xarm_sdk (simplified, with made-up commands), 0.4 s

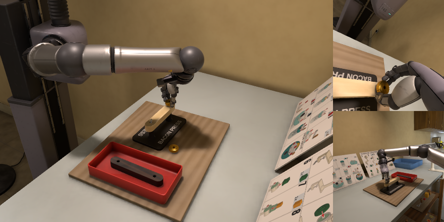R 500 -150 93, 0 0 -100, -61 79 0, 25, tips 12 20 104, 20 57 105, 6 58 105, -9 34 55. Base. Camera 682 -906 559, -21 81 -54, 97 26 3
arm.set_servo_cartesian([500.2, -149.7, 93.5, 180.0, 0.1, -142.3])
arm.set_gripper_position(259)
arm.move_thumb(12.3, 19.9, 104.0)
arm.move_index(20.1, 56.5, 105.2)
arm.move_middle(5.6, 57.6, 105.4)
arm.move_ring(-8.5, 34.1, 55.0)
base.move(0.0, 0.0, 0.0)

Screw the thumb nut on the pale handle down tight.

arm.set_servo_cartesian([499.1, -150.2, 93.3, 180.3, 0.0, -196.5])
arm.set_gripper_position(80)
arm.move_thumb(13.9, 32.0, 101.5)
arm.move_index(19.1, 49.6, 104.2)
arm.move_middle(5.0, 50.6, 103.3)
arm.move_ring(-8.5, 34.1, 51.0)
base.move(0.0, 0.1, 0.0)
